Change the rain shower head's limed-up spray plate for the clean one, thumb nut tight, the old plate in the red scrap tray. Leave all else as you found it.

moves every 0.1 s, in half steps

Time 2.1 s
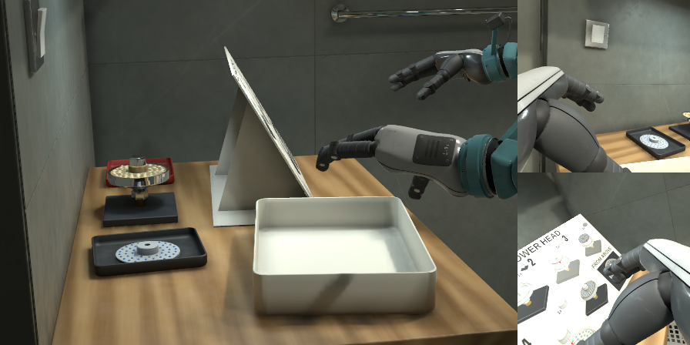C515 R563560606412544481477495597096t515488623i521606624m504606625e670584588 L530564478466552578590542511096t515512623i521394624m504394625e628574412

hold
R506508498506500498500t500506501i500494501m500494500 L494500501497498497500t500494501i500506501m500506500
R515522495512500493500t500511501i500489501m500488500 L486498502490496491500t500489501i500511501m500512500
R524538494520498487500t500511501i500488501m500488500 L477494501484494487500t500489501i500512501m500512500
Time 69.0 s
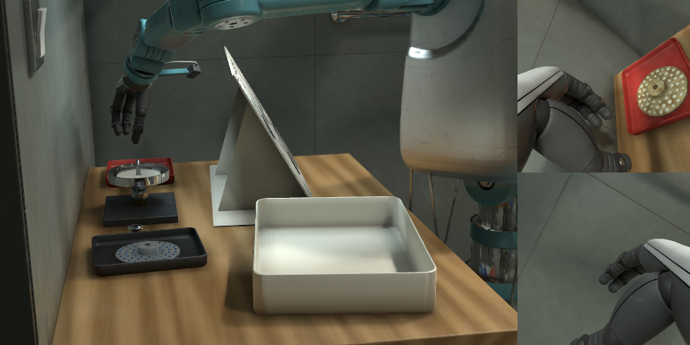C515 R592604730464584541479450584070t515504625i521589625m504590625e686579673 L434584639483599501549509413044t515483624i521424625m504424625e488516558

L501464398498522514500
L506470396496520514500
L510476394496520514500
Re500500498 L512484394496518512500e562506428
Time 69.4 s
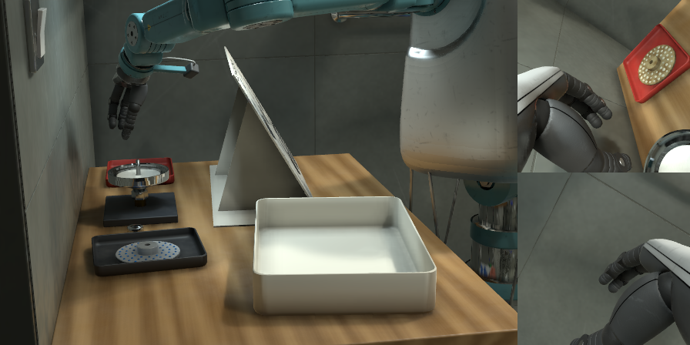C515 R592604730464584541479450584070t515504625i521589625m504590625e686579673 L435577617473596502534511407044t515483624i521424625m504424625e499515540

L516492394496514512500e566512432
L522502397496512512500
L526510395496510512500
L530518397494510510500
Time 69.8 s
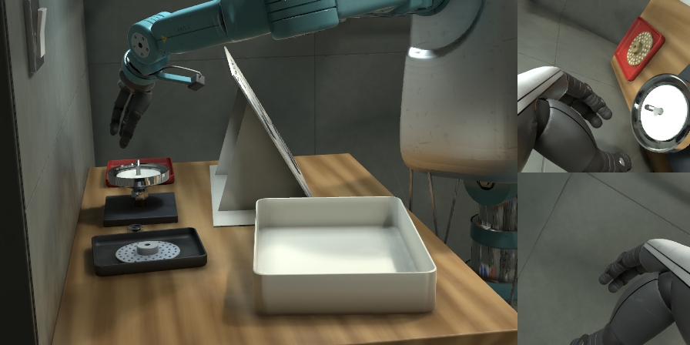C515 R592604730464584541479450584070t515504625i521589625m504590625e686579673 L439577595465594502524511404044t515483624i521424625m504424625e513517527

L531524399492508510500
L535532405490506510500e569522464
L537538407488504508500e569524470
L541542411486504506500
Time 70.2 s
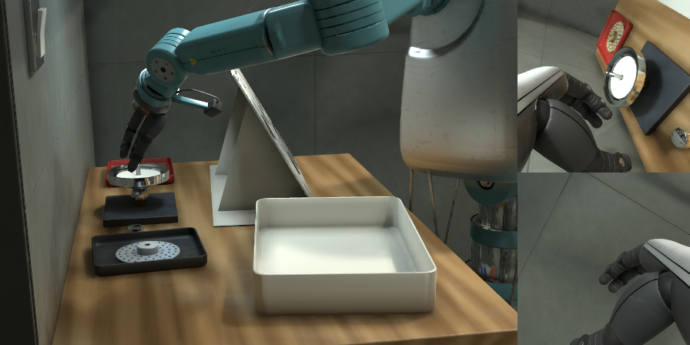C515 R592604730464584541479450584070t515504625i521589625m504590625e686579673 L446583575458591498519506402044t515483624i521424625m504424625e528522519

L541544415486504504500
L539542423486502504500
L534538433488502504500
L530532447488502502500
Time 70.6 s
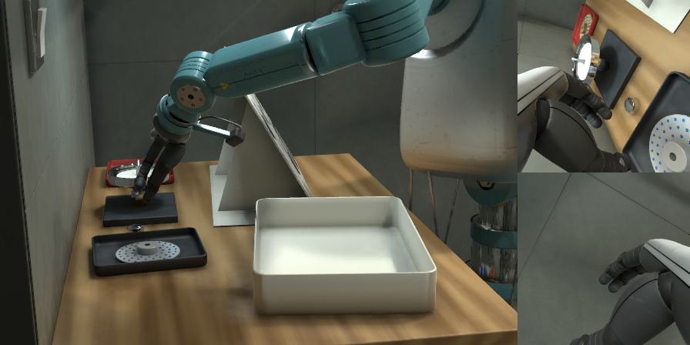C515 R592604730464584541479450584070t515504625i521589625m504590625e686579673 L454592558455589490517498401044t515483624i521424625m504424625e540524516

L521524461490500502500
L513514476
hold
hold
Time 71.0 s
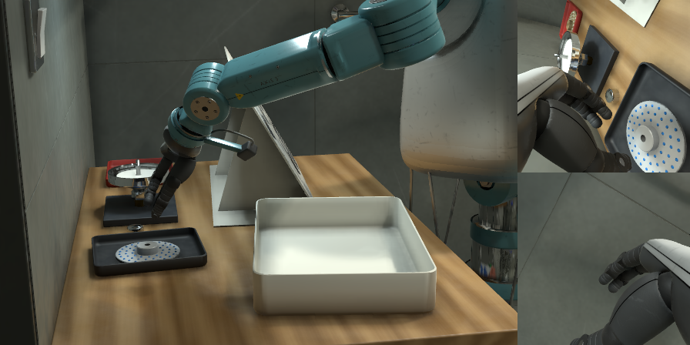C515 R592604730464584541479450584070t515504625i521589625m504590625e686579673 L457595552455588486517493402044t515483624i521424625m504424625e544525515

L498500502
hold
L498502500504496496500
L496506500508490490500
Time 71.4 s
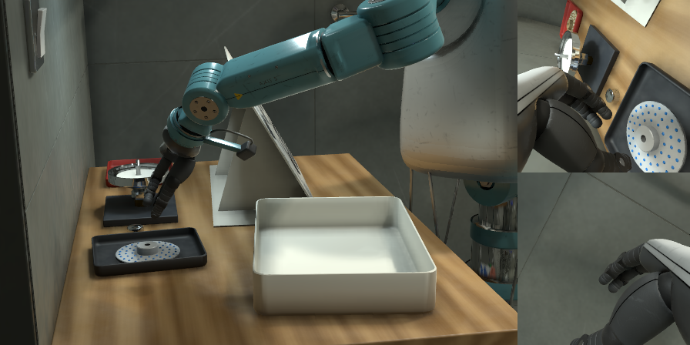C515 R592604730464584541479450584070t515504625i521589625m504590625e686579673 L457595553456589487518494402044t515483624i521424625m504424625e543525516

L492510500513482484500
L490512498517476479500
L488516498519468475500
L486520498521462469500
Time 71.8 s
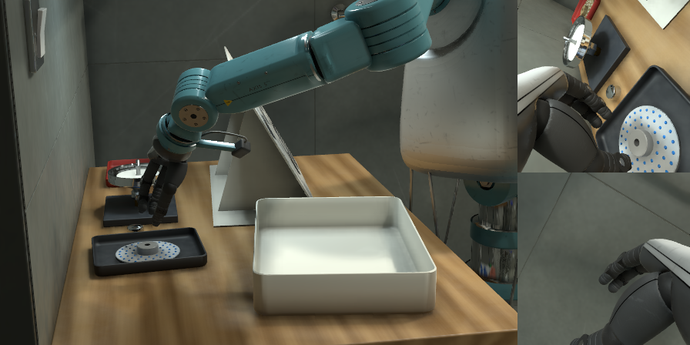C515 R592604730464584541479450584070t515504625i521589625m504590625e686579673 L455598552471595491534501406044t515483624i521424625m504424625e539525517

L486524498519462467500
L486526498517462467500
L488532498511468472500
L492540498507478482500
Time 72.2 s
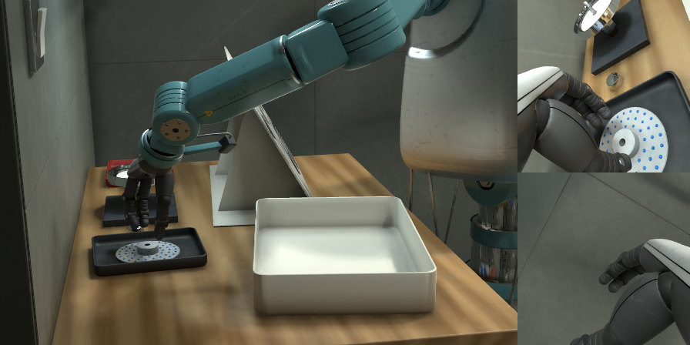C515 R592604730464584541479450584070t515504625i521589625m504590625e686579673 L454604552495600498558501418044t515483624i521424625m504424625e530525519

L496540498504486490500
L498532500
L500520500
hold
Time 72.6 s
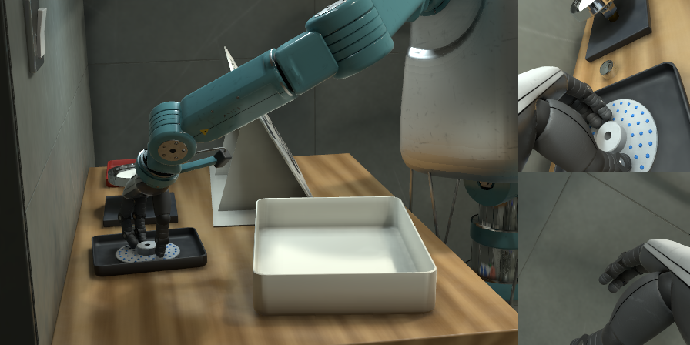C515 R592604730464584541479450584070t515504625i521589625m504590625e686579673 L453610552500600500563500422045t515483624i521424625m504424625e527528521

hold
hold
Lt500493500i500506500m500505500
Lt500487500i500511500m500511500
Lt500494500i500506500m500505500
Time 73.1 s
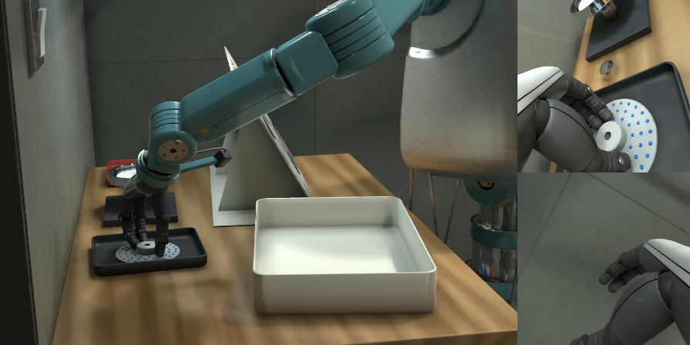C515 R592604730464584541479450584070t515504625i521589625m504590625e686579673 L453610552500600500563500422036t515480625i521429626m504429625e527528521

L500506500t501491498i500504499
Lt501487497i500506498m500502499
Lt502482495i500509497m501504498
Li500509498
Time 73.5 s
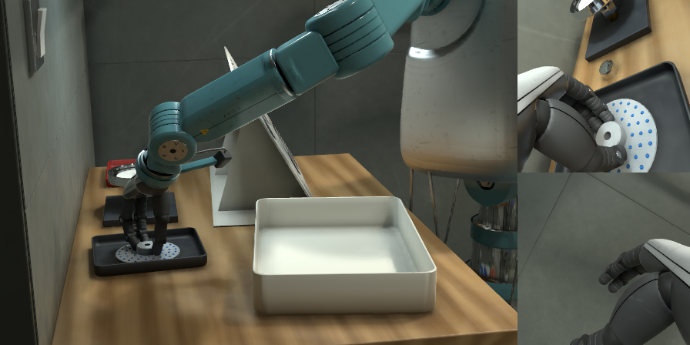C515 R592604730464584541479450584070t515504625i521589625m504590625e686579673 L453610552500600500563500422026t515473623i521432625m504430624e527528521

Lt501484496i500510498m500506499
Lm500506499
Lt501485496
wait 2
L500492500
L500478500
L500458502
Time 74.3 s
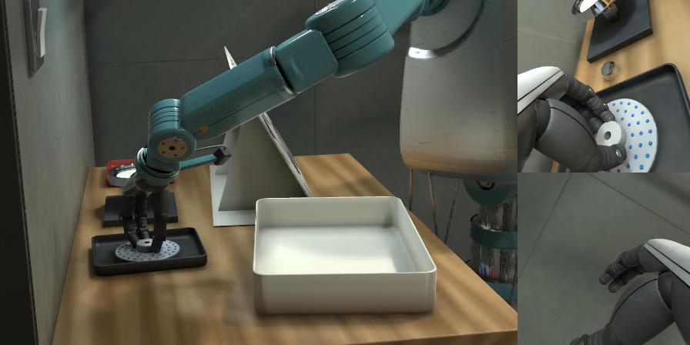C515 R591604730464584541479450584070t515504625i521589625m504590625e686579673 L453608552500600500563500422026t515473624i522432625m504431625e528527521

L500442508500502500500
L497432528
L490428550500504500500
L485432574500508500500
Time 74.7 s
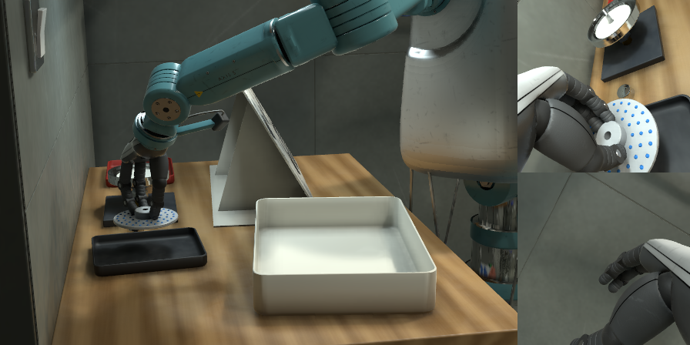C515 R592604730464584541479450584070t515504625i521589625m504590625e686579673 L452595558500600500562500421026t515473624i522432625m504431625e528519519

L485438586500508500500
L485448594500508500500
L483456599500508500500
L482468603500510498500
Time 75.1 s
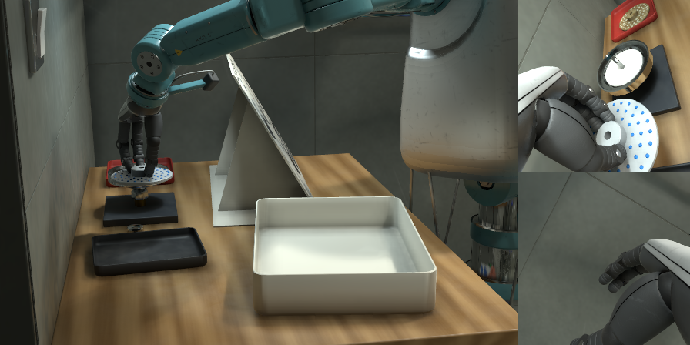C515 R592604730464584541479450584070t515504625i521589625m504590625e686579673 L449584577500600500557500418026t515473624i522432625m504431625e520513523

L480478605502510500500
L480488603502508500500
L483496597500508500500
L485502584500508500500
